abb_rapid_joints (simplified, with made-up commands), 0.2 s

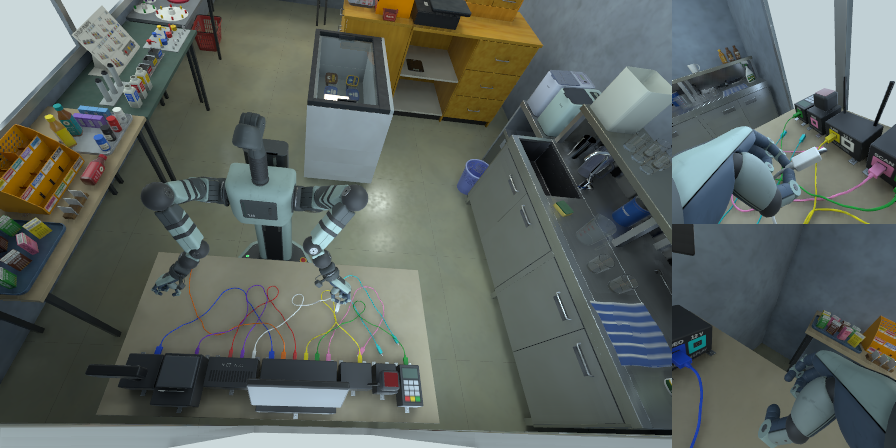R joints 140 13 24 127 64 5 98, 462 -307 134, 42 0 -91, 1 -100 0, 22, tips 13 15 91, 14 63 92, 5 37 63, -8 33 56. L joints 153 31 23 132 70 15 83, 466 354 195, 53 -5 -84, -9 -100 0, 0, tips 14 -30 91, 16 -44 92, 5 -38 53, -9 -36 47. Torso joints 688. Base. Camera 864 216 1336, -55 8 -83, -3 99 12
T_ROB_R: MoveAbsJ [140.3,13.1,23.7,127.4,64.2,5.0,97.6], v10, fine, tool0;
T_ROB_R: g_MoveTo 22.0;
T_ROB_R: Set_thumb [13.4,15.4,90.5];
T_ROB_R: Set_index [13.5,63.3,91.7];
T_ROB_R: Set_middle [5.4,36.7,62.6];
T_ROB_R: Set_ring [-8.3,33.5,55.6];
T_ROB_L: MoveAbsJ [152.6,30.9,23.0,131.9,69.7,14.7,83.4], v10, fine, tool0;
T_ROB_L: g_MoveTo 0.0;
T_ROB_L: Set_thumb [13.6,-29.9,90.5];
T_ROB_L: Set_index [15.7,-44.0,92.3];
T_ROB_L: Set_middle [5.2,-37.6,53.1];
T_ROB_L: Set_ring [-9.1,-35.9,47.4];
Set_torso [688.5];
Set_base [0.0,0.0,0.0];

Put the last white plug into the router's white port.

T_ROB_R: MoveAbsJ [140.2,13.1,23.8,127.2,64.2,5.0,97.5], v10, fine, tool0;
T_ROB_R: g_MoveTo 21.7;
T_ROB_R: Set_thumb [13.3,15.5,90.8];
T_ROB_R: Set_index [13.2,63.5,91.8];
T_ROB_R: Set_middle [5.4,36.7,62.7];
T_ROB_R: Set_ring [-8.3,33.5,55.7];
T_ROB_L: MoveAbsJ [150.8,31.0,22.4,130.7,69.0,16.0,83.2], v50, fine, tool0;
T_ROB_L: g_MoveTo 0.5;
T_ROB_L: Set_thumb [14.9,-35.8,88.1];
T_ROB_L: Set_index [16.5,-38.1,88.9];
T_ROB_L: Set_middle [5.2,-37.7,53.3];
T_ROB_L: Set_ring [-9.1,-35.9,47.3];
Set_base [-0.2,-0.2,0.0];
